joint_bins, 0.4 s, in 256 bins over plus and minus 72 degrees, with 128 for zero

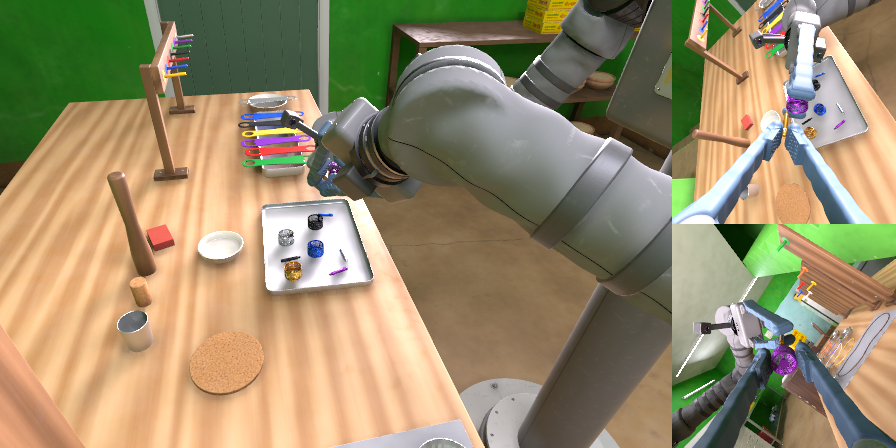R joints 17 16 4 88 -90 85 -53, 579 -147 1007, 32 92 24, 68 -5 -74, 28. L joints 70 22 -65 86 -108 68 -99, 607 -97 1031, 13 -77 -62, -67 40 -63, 4. Camera 747 346 1308, -27 -76 -60, -95 32 2

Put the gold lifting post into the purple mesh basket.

128 128 128 128 128 128 128 49 125 128 127 133 123 124 135 2
